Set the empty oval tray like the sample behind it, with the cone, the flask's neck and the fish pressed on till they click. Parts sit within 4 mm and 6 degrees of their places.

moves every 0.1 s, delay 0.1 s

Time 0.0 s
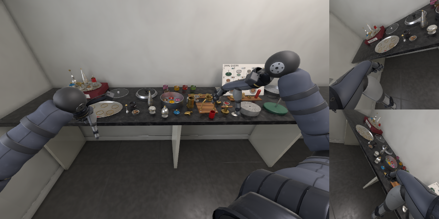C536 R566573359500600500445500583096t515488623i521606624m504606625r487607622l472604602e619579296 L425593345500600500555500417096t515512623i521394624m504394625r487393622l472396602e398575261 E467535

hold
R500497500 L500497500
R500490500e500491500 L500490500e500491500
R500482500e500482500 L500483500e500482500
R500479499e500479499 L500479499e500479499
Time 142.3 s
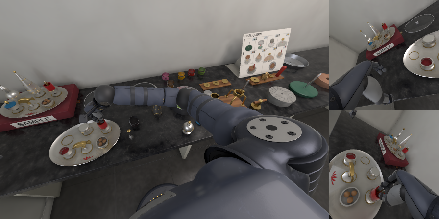C553 R421626331496600498406497535003t515536624i524553626m507555625r490542559l479540554e524592335 L355613271500600499550500414070t515496625i524411625m506411625r490460566l479461559e377559170 E466552

hold
R500500500t502506499i499496499m499497499
hold
hold
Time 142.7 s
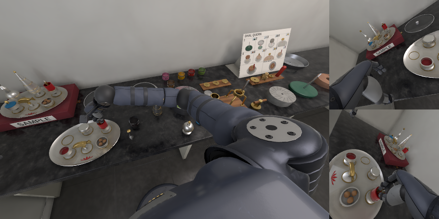C553 R421626330496600498406497535003t515536624i524553626m507555625r490542559l479540554e524592335 L355613271500600500550500414070t515496625i524411625m506411625r490460566l479461559e377559171 E466552

hold
Rt501504499i499497499m500498499
Rt500501500i500499500m500499500
Rt500499500i500501500m500501500
Rt500498500i500502500m500502500
Rt500497500i500504500m500504500
Rt500496500i500505500m500505500
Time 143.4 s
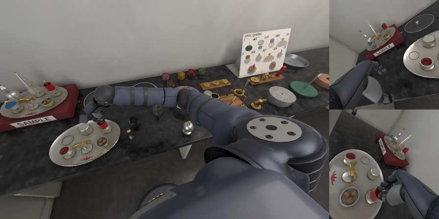C553 R421626330496600498406497535007t515534625i524555626m506557626r490542559l479540554e524592335 L355613271500600500550500414070t515496625i524411625m506411625r490460566l479461559e377559171 E466552

Rt500491500i500513500m500510500r500499503l500500502
Rt500494500r500498503l500500503
Ri500507499r500498504
Rr500499503
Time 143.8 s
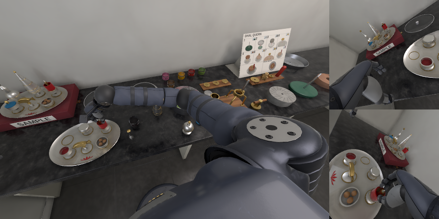C553 R421626330496600498406497535024t515527625i524566626m506566626r490541561l478540556e524592335 L355613271500600499550500414070t515496625i524411625m506411625r490460566l479461559e377559171 E466552

Rl500500502
Rr500500502
hold
Rl501499501
Rr500501501
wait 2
R501490501
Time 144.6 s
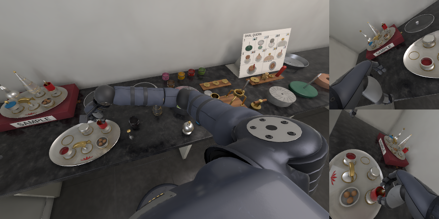C553 R421626330496600498406497535026t515526625i524568625m506567626r490540566l479539559e524592335 L355613271500600500550500414070t515496625i524411625m506411625r490460566l479461559e377559171 E466552

R503479503
R510470513
R520468524
R528472532500500499500e525481514
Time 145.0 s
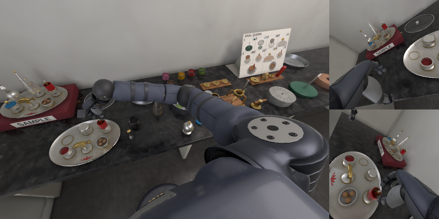C552 R423618333496600498406497535026t515526625i524568625m506567626r490540566l479539559e525589338 L355613271500600500550500414070t515496625i524411625m506411625r490460566l479461559e377559171 E466552

R533479536e530483513
R535486538e534488510
R537492538
R538496537
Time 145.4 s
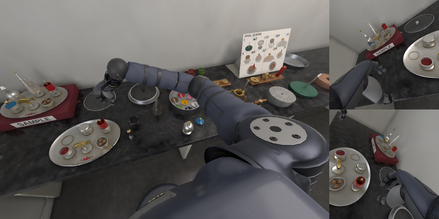C553 R438609350497600498406498535026t515526625i524568625m506567626r490540566l479539559e541582344 L355613271500600499550500414070t515496625i524411625m506411625r490460566l479461559e377559170 E466552

R540500536
R541500536501500499500
R541500536
R542500534
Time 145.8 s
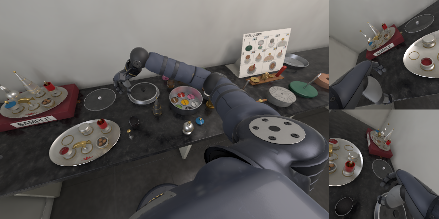C553 R453608364498600499406498535026t515526625i524568625m506567626r490540566l479539559e553580344 L355613271500600500550500414070t515496625i524411625m506411625r490460566l479461559e377559170 E466552

R543500532
R544500530
R545500529e530490494
R546500528500500499500
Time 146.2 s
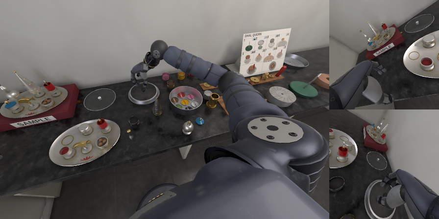C553 R471608378498600499406498535026t515526625i524568625m506567626r490540566l479539559e567578342 L355613271500600500550500414070t515496625i524411625m506411625r490460566l479461559e377559170 E466552

R547500527
R547500525
R548500523
R549500522
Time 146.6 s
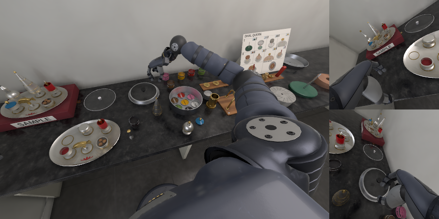C553 R491608390499600499406499535026t515526625i524568625m506567626r490540566l479539559e579574339 L355613271500600500550500414070t515496625i524411625m506411625r490460566l479461559e377559170 E466552

R550500520
R551499518500500499500
R551500517
R551500516
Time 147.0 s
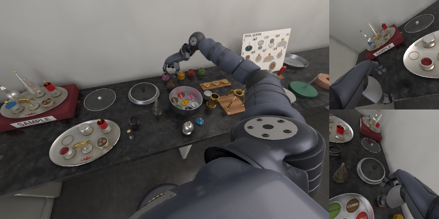C553 R513608399499600499406499535026t515526625i524568625m506567626r490540566l479539559e588571335 L355613271500600500550500414070t515496625i524411625m506411625r490460566l479461559e377559170 E466552

R552500514
R553500513501500499500e516488491
R552500512
R550499511
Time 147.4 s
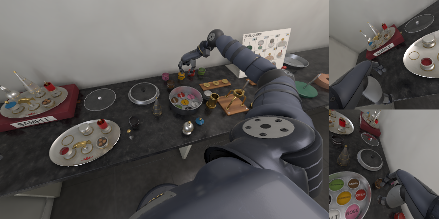C553 R535608406500600500406500534026t515526625i524568625m506567626r490540566l479539559e595567331 L355613271500600500550500414070t515496625i524411625m506411625r490460566l479461559e377559170 E466552

R546500509
R535500507
R523500504
R511500502
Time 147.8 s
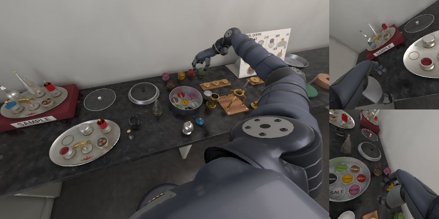C553 R555608410500600500406500534026t515526625i524568625m506567626r490540566l479539559e598565329 L355613271500600500550500414070t515496625i524411625m506411625r490460566l479461559e377559170 E466552

hold
R500500500
hold
B500500499
B500500491
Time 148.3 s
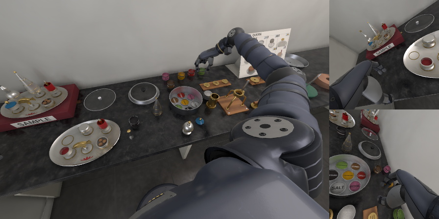C553 R557608411500600500406500534026t515526625i524568625m506567626r490540566l479539559e598565329 L355613271500600499550500414070t515496625i524411625m506411625r490460566l479461559e377559171 E466552

B500500477
R502500500 L501500501 B500500460
B500500447
R503500500 L502499502500501500500 B500500437
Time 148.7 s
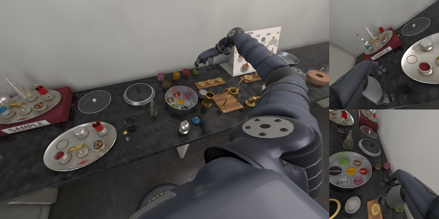C552 R557608411500600500406500534026t515526625i524568625m506567626r490540566l479539559e599565329 L355614271500600500550500414070t515496625i524411625m506411625r490460566l479461559e378559171 E466552

R502500500 B500500431
B500500430
R500500499 B500500433
B500500441
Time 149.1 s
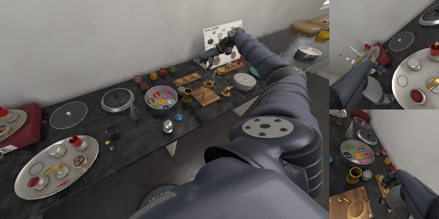C553 R558608410500600500406500535026t515526625i524568625m506567626r490540566l479539559e598564329 L355613272500600500549500413070t515496625i524411625m506411625r490460566l479461559e377559171 E466552

B500500451
B500500465
R498499500 L499500499 B500500481
R497499500 L499500498
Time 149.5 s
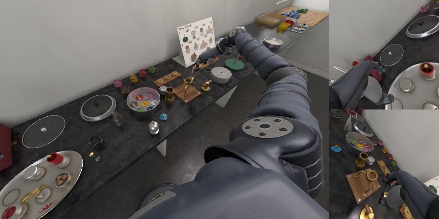C553 R558608410500600500406500535026t515526625i524568625m506567626r490540566l479539559e598564328 L355613272500600500549500413070t515496625i524411625m506411625r490460566l479461559e377559171 E466552

L498500497500499500500
hold
R500500500 L500500500
hold
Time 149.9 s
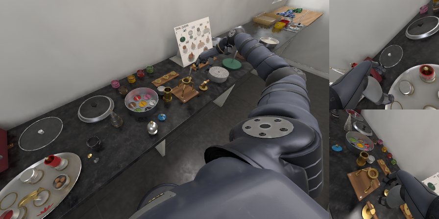C552 R557608411500600500406500534026t515526625i524568625m506567626r490540566l479539559e599565329 L355613271500600499550499414070t515496625i524411625m506411625r490460566l479461559e378559171 E466552

hold
hold
hold
E502500
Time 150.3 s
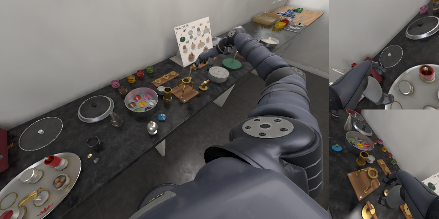C553 R557608411500600500406500534026t515526625i524568625m506567626r490540566l479539559e598565329 L355613271500600499550500414070t515496625i524411625m506411625r490460566l479461559e377559170 E466552

E519501
E548503
E582504
E608505
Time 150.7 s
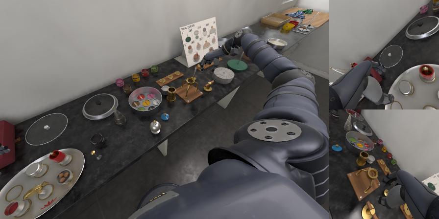C553 R570608406500600500409500541026t515526625i524568625m506567626r490540566l479539559e605565322 L358613281500600499544500410070t515496625i524411625m506411625r490460566l479461559e373559179 E470552

E620506
E613506
E590504
E555502
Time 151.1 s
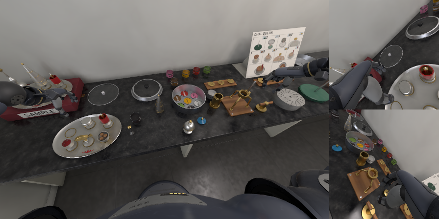C554 R642608356500600500438500578026t515526625i524568625m506567626r490540566l479539559e635564265 L397613342500600500498500400070t515496625i524411625m506411625r490460566l479461559e364559244 E497554

hold
hold
hold
hold
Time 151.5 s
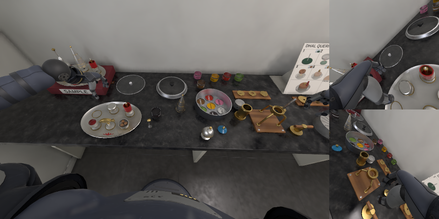C554 R663608328500600500453500588026t515526625i524568625m506567626r490540566l479539559e639564240 L420613360500600500479500402070t515496625i524411625m506411625r490460566l479461559e369558270 E508554

hold
hold
L509495500500502500500t500496500i500505500m501505500
L520491500500505500500t500489500i500512500m501512500
L535491500500507500500t500489500i500512500m500512500
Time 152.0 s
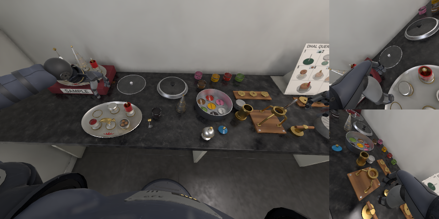C554 R664608327500600500454500589026t515526625i524568625m506567626r490540566l479539559e640564240 L424611360500600500476500403060t515492625i524417625m507416625r490460566l479461559e370559272 E508554

L547493500500509500500t500490500i500512500m500512500
L553496500500510500500t500490500i500505500m500505500
L555498499500511500500t500491500i500505500m500505500
L555500497500511500500t500500499i500502500
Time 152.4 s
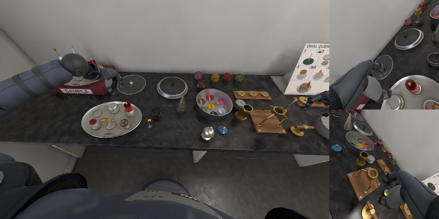C555 R664608327500600500454500589026t515526625i524568625m506567626r490540566l479539559e639564239 L446609360499600500462499407036t515479625i524428625m506427625r490460566l479461559e376565284 E508554

L555500496500510500500t500496499i500506499m500506499r500500498l500499499e523510531
L555500496500510500500t500499500i500501500m500501500r499500500l500500501
L554499495500511500500t500494499i500502499m500501499r500500499l501500500
L554500493500511499500t500501500i500499500m500501500r500500501l500500501
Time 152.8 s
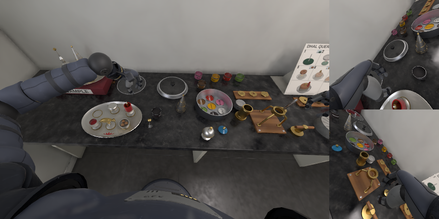C554 R664608327500600500454500589026t515526625i524568625m506567626r490540566l479539559e639564240 L469609359499600500448499415030t515476624i524431625m506430625r490460565l479461559e388570298 E508554

L554500492500511499500t500497500i500502500m500503500r500500499l500500499
L554500491500511500500t500502501i500498501m500499501r500500501l500500501
L554500490501510500500t500496500i500501500m500501500r500499500l501500500e536505525
L554500489501510500500t500501500i500499500m500499500r500500501
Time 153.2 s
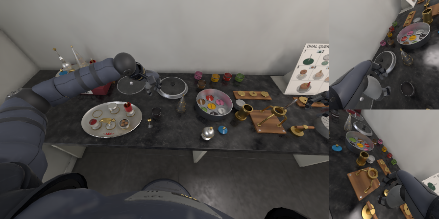C555 R664608327500600500454500589026t515526625i524568625m506567626r490540566l479539559e639564240 L490609356499600500436499423029t515475624i524431625m506432625r490460566l479461560e398573306 E508554

L553500488500511500500m500499500
L553500486500511499500
L553500485500510499500
L552499484500510499500
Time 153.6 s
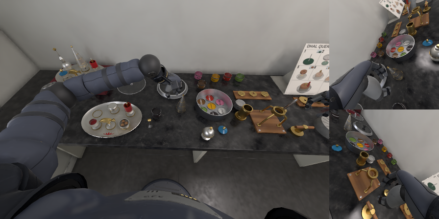C555 R664608327500600500454500589026t515526625i524568625m506567626r490540566l479539559e639564239 L516609350500600500424500435030t515476624i524431625m506431625r490460566l479461559e420575317 E508554

L552499483500511500500e542498512
L552499482500511500500e543497510
L551500481500511499500e544499507
L550502480500511499500
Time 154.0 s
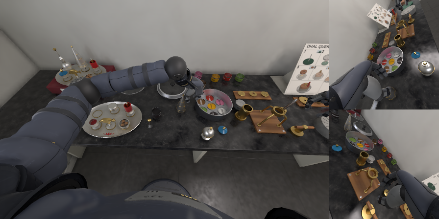C555 R664608327500600500454500589026t515526625i524568625m506567626r490540566l479539559e639564240 L536609343499600500415499447030t515476624i524431625m506431625r490460566l479461559e434575321 E508554

L550503480501510499500
L548510479501510500500
L546518479500510500500
L543525480500510499500e537507492
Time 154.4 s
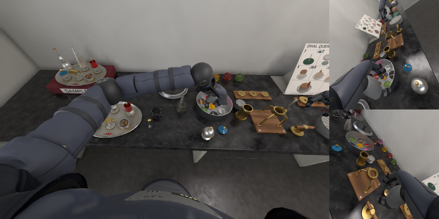C554 R664607327500600500454500589026t515526625i524568625m506567626r490540566l479539559e639564240 L557612335499600500408499461030t515476624i524431625m506431625r490460566l479461559e453575322 E508554

L540530481500510499500e533499493
L535534482500509499500e531493494
L529534485500507499500e528499492
L520527490501505499500e520505492
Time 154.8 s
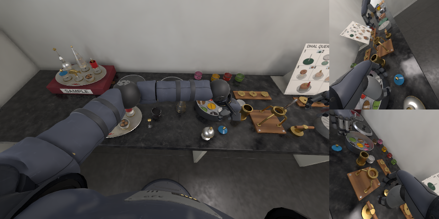C555 R664608327500600500454500589026t515526625i524568625m506567626r490540566l479539559e639564239 L574625327500600500403500474030t515476624i524431625m506431625r490460566l479461559e469576319 E508554

L512517493500503500500
L505508497
L502504499
hold
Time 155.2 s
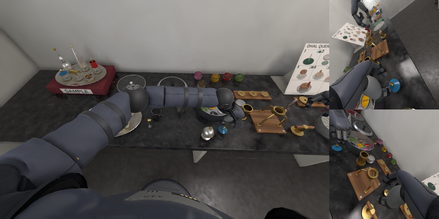C555 R664608327500600500454500589026t515526625i524568625m506567626r490540566l479539559e639564240 L579632324499600500402499478030t515476624i524431625m506431625r490460566l479461559e476577316 E508554

hold
hold
Le499508497
L500500499500501499500e499521492
Le500529487
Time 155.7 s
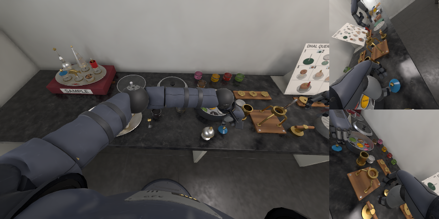C555 R664608327500600500454500589026t515526625i524568625m506567626r490540566l479539559e639564240 L579632324500600500402500478030t515476624i524431625m506431625r490460566l479461559e476579315 E508554

Le502530484
Le505528482
L500500500e507527480
Le508525478
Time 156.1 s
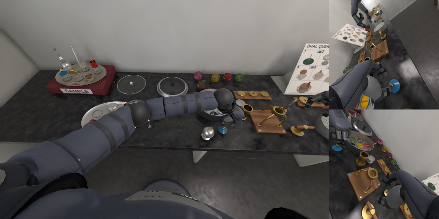C555 R664608327500600500454500589026t515526625i524568625m506567626r490540566l479539559e639564240 L580632324501600499402501479030t515476624i524431625m506431625r490460566l479461559e477591309 E508554

Le509521480
L499500500
hold
hold
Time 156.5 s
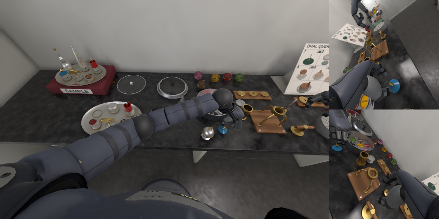C554 R664608327500600500454500589026t515526625i524568625m506567626r490540566l479539559e639564240 L579632324501600500402500479030t515476624i524431625m506431625r490460566l479461559e480599302 E508554

hold
L500506500
L499513501e496497504
L499518501e494495507
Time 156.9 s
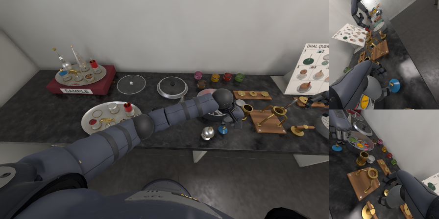C555 R664608327500600500454500589026t515526625i524568625m506567626r490540566l479539559e639564240 L579633324500600500402500479030t515476624i524431625m506431625r490460566l479461559e480600301 E508554

L499520501501499500500e495495507
L499517500e497497505
L499511500500500500500e499498503
L500505500e500499501
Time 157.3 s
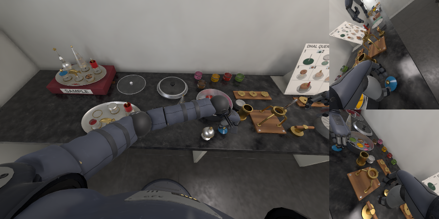C555 R664608327500600500454500589026t515526625i524568625m506567626r490540566l479539559e639564239 L579641325500600501402500478030t515476624i524431625m506431625r490460566l479461559e477598304 E508554

L500501500
hold
hold
Lt500496500i500504500m500505500
hold
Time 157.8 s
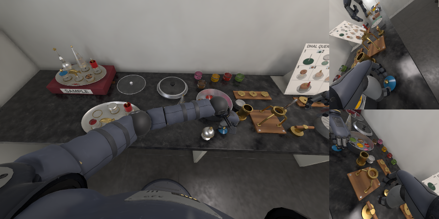C555 R664608327500600500454500589026t515526625i524568625m506567626r490540566l479539559e639564240 L579642325500600500402500478030t515476624i524431625m506431625r490460566l479461559e477598304 E508554

Lt500496500i500504500m500505500
Lt500496500i500504500m500505500
Li500504500m500505500
Lt500497500i500505500m500505500
